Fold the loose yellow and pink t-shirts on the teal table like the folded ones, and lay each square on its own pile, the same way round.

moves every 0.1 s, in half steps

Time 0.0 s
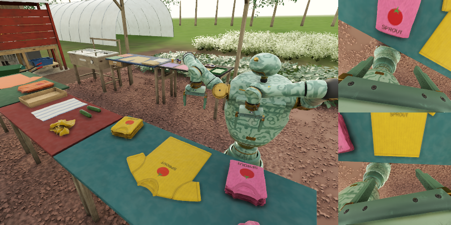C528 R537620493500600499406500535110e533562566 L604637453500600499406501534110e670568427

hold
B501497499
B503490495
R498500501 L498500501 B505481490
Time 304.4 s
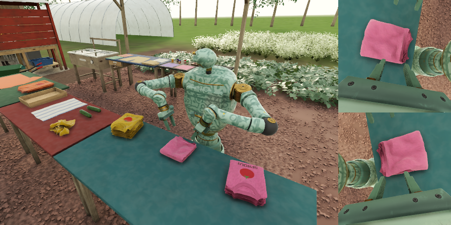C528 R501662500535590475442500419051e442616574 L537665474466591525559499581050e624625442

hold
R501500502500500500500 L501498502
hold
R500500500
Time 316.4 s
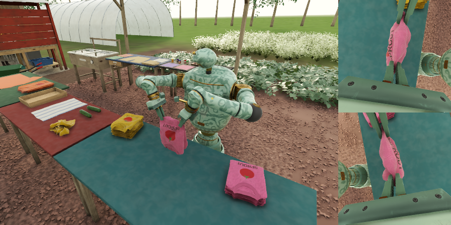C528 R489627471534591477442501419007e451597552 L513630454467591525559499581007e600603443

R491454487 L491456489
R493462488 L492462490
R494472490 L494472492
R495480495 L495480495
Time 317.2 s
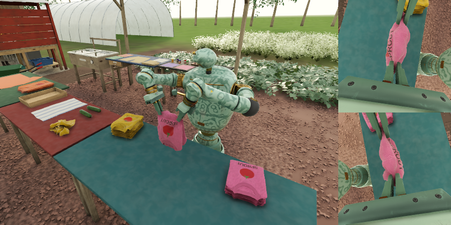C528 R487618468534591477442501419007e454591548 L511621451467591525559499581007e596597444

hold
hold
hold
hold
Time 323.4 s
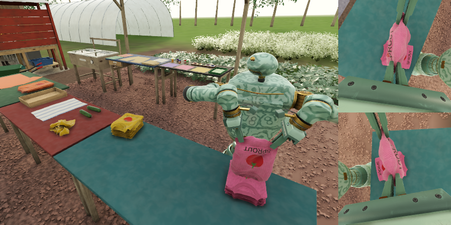C528 R577618405537591484462500408007e528591477 L605621394462591516538500592007e689597408

R490500477496500501500 L492502475495498503500
R489504470493500502500 L488502468493498502500
R489506466493500502500 L487502463493498502500
R487508463493500502500 L487504463493496504500
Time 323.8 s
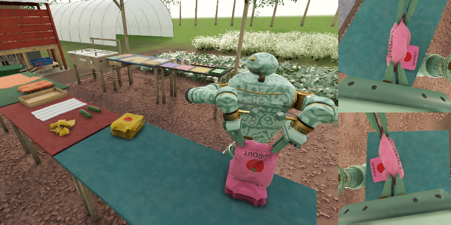C528 R575619399536591481462496408007e531592474 L603621388461591512537504593007e686597409

R487510465493502504500 L489506464493496504500
R487510465493502504500 L489508464491498504500
R487512465491502504500 L487508465491498504500
R486516467491502504500 L487512465491496504500
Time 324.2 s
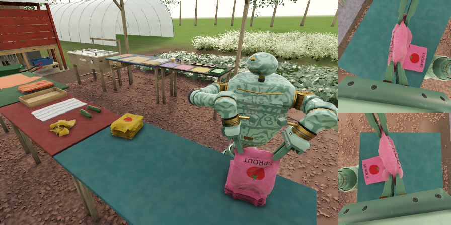C528 R572621391534591476461490409007e535595471 L600623380458591506536510593007e682599409

R488518470491502504500 L488516468491496504500
R489520472493502502500 L489520470493498502500
R488524474493502502500 L488522474493498502500
R492528477493500502500 L490528477493498504500
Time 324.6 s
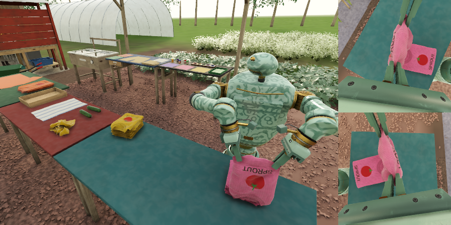C528 R569626384532590470460485410007e537598468 L597628373457590501534516593007e679602409

R493530481493500502500 L493530481493498504500
R497532489493502504500 L497532489493498502500
R498534499493502502500 L499534498493498502500
R502534509496500501500 L502534507
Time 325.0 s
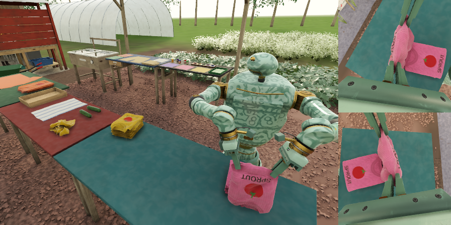C528 R568634381530589466459480411007e535603469 L596635370455589496533521592007e680607408

R507532514496500501500 L507534514498498501500
R507532519 L510532517498498501500
R509530521498502501500 L509530521498500501500
R510526523495502503500e476510520 L510528523496500501500
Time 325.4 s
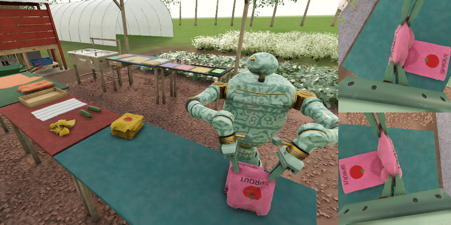C528 R570641385529589464459477412007e531607472 L598643373454589494532523592007e686613408

R509526527e475508522 L510526525495498503500
R511522530496500501500 L511522528495498503500
R512520530496500501500 L512520530496498501500
R512518530493500502500 L512518530496500501500
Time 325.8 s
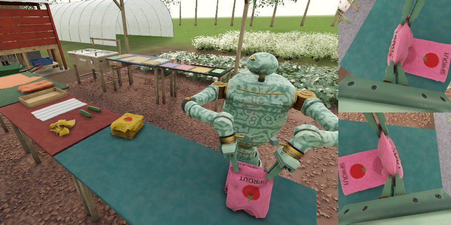C528 R572646391527588460459474413007e525610477 L600648379453588490530527591007e692617408

R512518530493500502500 L512518530495500503500
R514518531495500503500 L512520530495498503500
R512518530495502503500 L512520530495498503500
R511520530493502502500 L513522528493498502500
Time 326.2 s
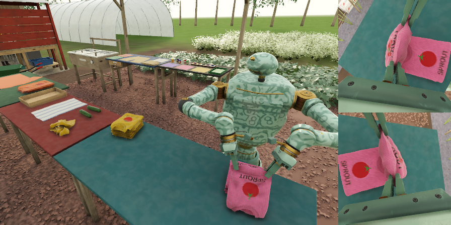C528 R574650397525586456459469415007e521612481 L603653386451586486529531591007e698620408

R511522528493500502500 L513522528493500502500
R511522528493500502500 L511522528495500503500
R513520528493502502500 L512522526495498503500
R510518525 L510520525493498502500
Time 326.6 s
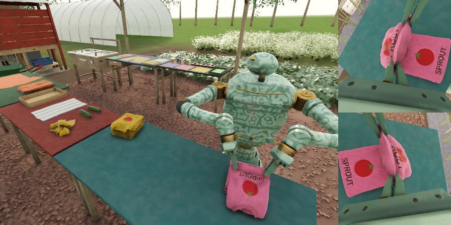C528 R577656403523584451458464417007e518615486 L605658391450584482528536589007e703624410

R509516521496500501500 L509516521493498502500
R506514516496500501500 L508512517
R505510512498502501500 L505510512498500501500
R502502507498500501500
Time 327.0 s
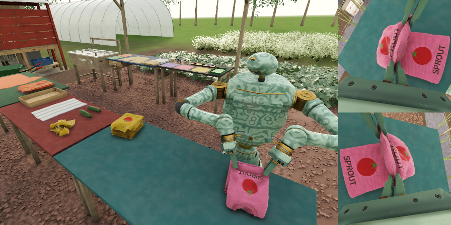C528 R578659406522583449458461418007e517617488 L606661395449583478526539588007e706627411

L501500502
hold
hold
hold
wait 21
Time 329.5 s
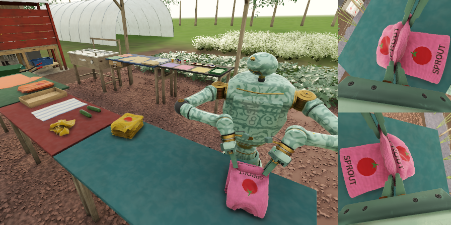C528 R578659407522583449458461418007e517618488 L607661395448583478526539588007e706627411

R503502505 L501502504
R504506507498502501500 L502504507498498501500
R505508512 L505508512496498501500
R506510516496502501500 L508512517496498501500
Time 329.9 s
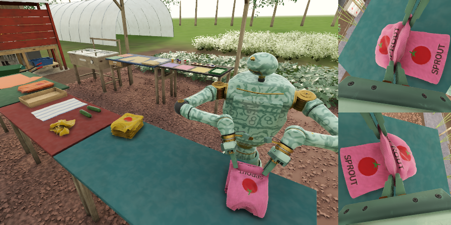C528 R579660408521582448458459419007e516618488 L607662397448582476526541587007e707627411

R507514521493502502500 L509514521495500503500
R508516523 L508516523495500503500
R510516523495500503500 L510516523493498502500
R510516523493500502500 L511516522
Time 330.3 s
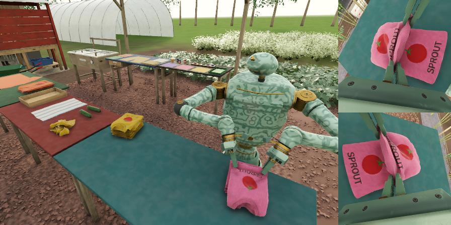C528 R581664413519580444458455421007e515621491 L609666402447580473524545586007e710630412

R510516523493502502500 L510516523496498501500
R510516523495502503500 L510516523493498502500
R510514523495502503500 L510516523
R510514523495502503500 L510516523495500503500
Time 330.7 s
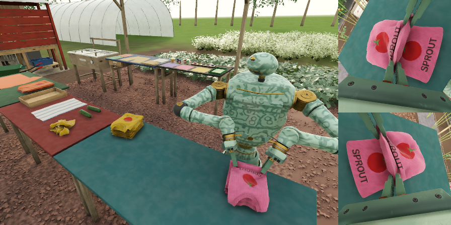C528 R583668418517578440457451424007e515624493 L611670406446578469523549584007e712634414

R510516525496500501500 L508516523493498502500
R510514525494500500500 L510516523495498503500
R510514525493502502500 L510514525495500503500
R510512523495502503500 L510514525496500501500
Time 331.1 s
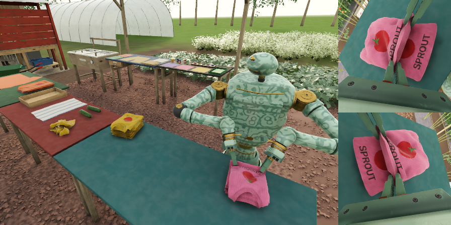C528 R585671423516576437457448426007e514628495 L613673412445576466521553582007e714637416

R512512526495500503500e499508504 L510512525496498501500
R512510526495500503500 L510512525495498503500e505510505
R511508528496502501500 L512510526495498503500
R511508528496502501500 L512508526496500501500
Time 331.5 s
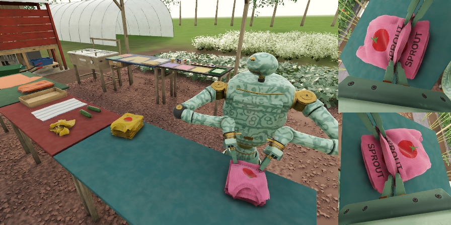C528 R587673429514574434457445428007e514630496 L615675417444574463519556581007e715640417

R510508525 L512508526
R509504521498500501500 L509506521498498501500
R508504517 L508506517
R505502512 L507504514
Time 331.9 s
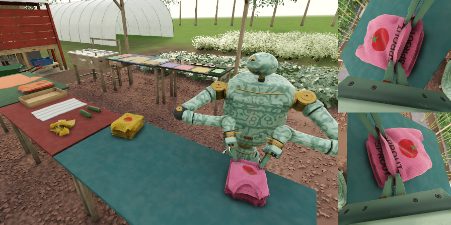C528 R589674433514573433458443430007e515633498 L617676421443572461518557580008e716642419

R502502507
hold
R501500502
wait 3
L501502502
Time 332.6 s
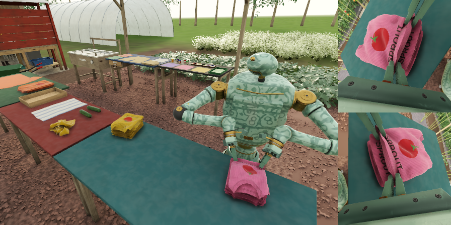C528 R589675433514573433458443429007e515633498 L617676422443572461518557580008e716643419

R500498506 L500500506
R499496512 L501498513501502498500
R500494516 L500498516
R501496519500500500506 L500500515502500499506
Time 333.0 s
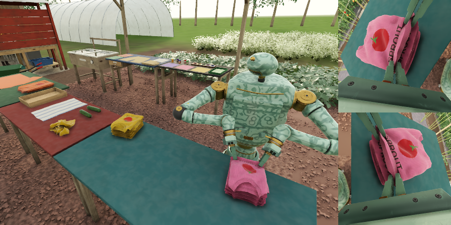C528 R589674436514573433458443429007e514633499 L617676424443573461519557580010e715643419

R501496513 L499498510504500499500
R501496504502500499511 L499494504504500499508
R500494500504498499500 L500492500505500497500
R499492498504498499507 L501494498503502497507
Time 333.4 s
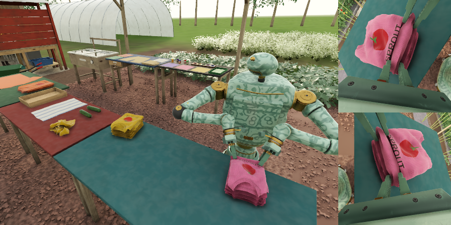C528 R589673437515574435458445428028e514633499 L617675425444575464520554581029e715642418

R499492498504500499500 L499494498502502499500
R500494500505500497500 L500494500504500499500
R504496509507498496500 L504494509507502496500
R507496521511496497500 L507496519512504495500
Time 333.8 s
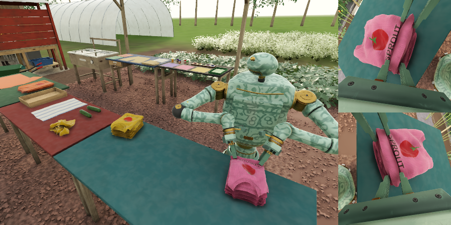C528 R589672438517577439458450425028e513630499 L618674426446578468523550583029e714640417

R512496526514496495500 L510498525514504493500
R514498526516496494503 L511498528515502492500
R511498528518496495500 L512496530517504492500
R511494530518496495500 L512494530517504492500
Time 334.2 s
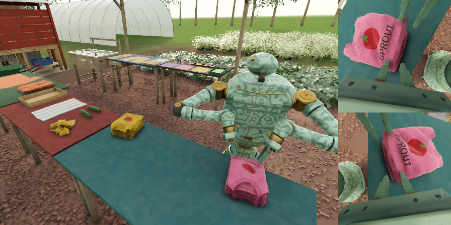C528 R592672444522583449458461418031e513627498 L620674432449584479527539588029e714638416

R513488528519496493500 L512488530519504493500
R512480526519496491504 L512480526521504493507
R502466521519496493500 L512466518519504493500
R492450514518496495505 L513450506517504492505
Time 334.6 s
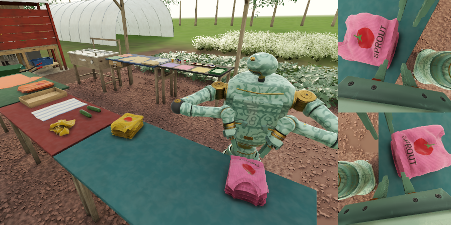C528 R593666449528588462459475412040e511622498 L623668436454588492531525592041e714632414

R472436503518496495500 L521436485517504492500
R456430494518496495500 L528428466517504492500
R442428486514496493500 L533426449514504493500
R434432482512498493500 L534430443514504495500
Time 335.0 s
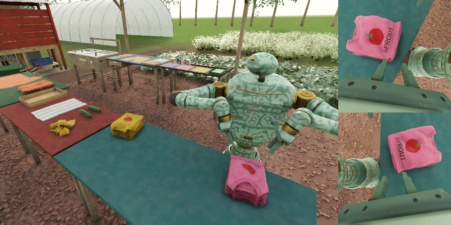C528 R583651447533590473460487409040e508610504 L629653427458591504535512593041e720619413

R442444484512498495500 L530444450511504497500
R457460490509498496500 L525460463509502496500
R478480496 L513480481
R494494500502500501500 L504494495
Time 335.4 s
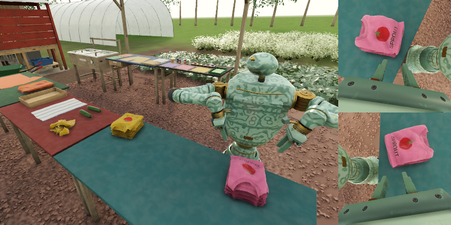C528 R575643445536591478461493408040e506606509 L633646421460591509536506593041e725614414

hold
hold
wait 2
R499500502
R499502502 L502502501
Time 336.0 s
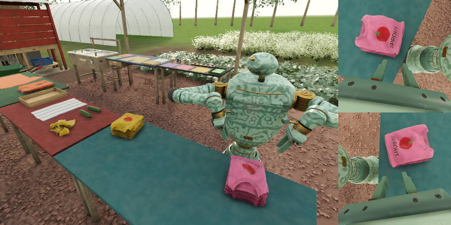C528 R575643445535591478461493408040e506606509 L633646421460591509536506593041e725614414

hold
hold
hold
R495492503502500501505 L506492502501500498505
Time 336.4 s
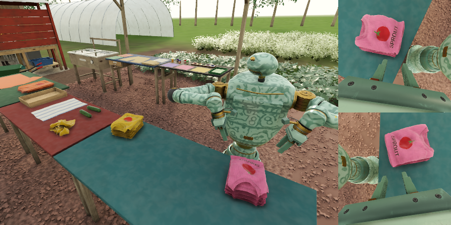C528 R575644445535591479461493408043e506606509 L633646421460591509536506593041e725614414

R490482508503500503517 L512482501501500496517
R482472512503500503500 L521472499502500494500
R477464517505500504516 L530464498500502494515
R472456519507498506500 L534456497500502492500
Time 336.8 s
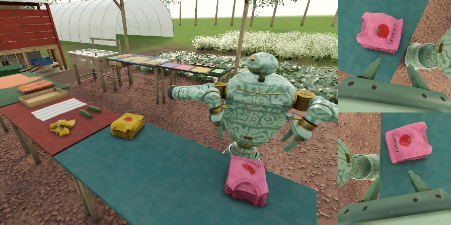C528 R571637448533593482462496408073e506603511 L638639420464593510537505593073e727610415

R469452521509498506512 L538450496503500490512
R472454519509500505500 L536454497503500490500
R475460516507500504505 L532460498502502492506
R480470513505498504500 L523470498502502494500
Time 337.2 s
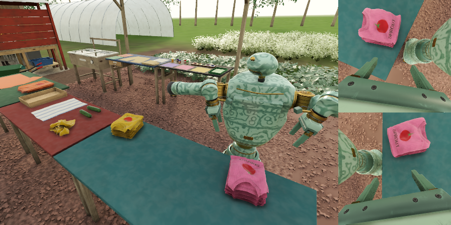C528 R565628452530595487462499407090e506597514 L646630419470595512538501593090e730603417

R487480509503500503500 L517478498499500496500
R494490507
L502496501501500498500
hold
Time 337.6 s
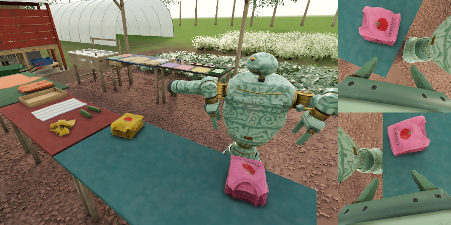C528 R563626453529595488462500407090e506596515 L647628419472595512538500593090e730600418

hold
R502498501
hold
hold
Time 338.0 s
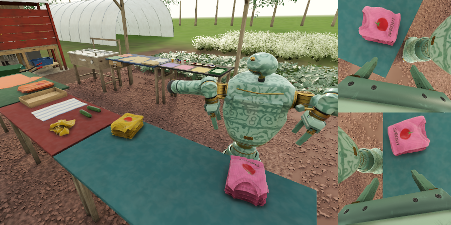C528 R564626453529595488462500407090e506596515 L647628419472595512538500593090e730600418

hold
hold
hold
hold
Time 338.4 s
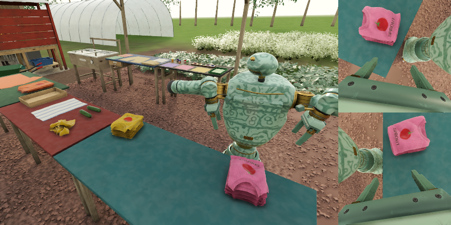C528 R564626453529595488462500407090e506596515 L647628419472595512538500593090e730600418

done
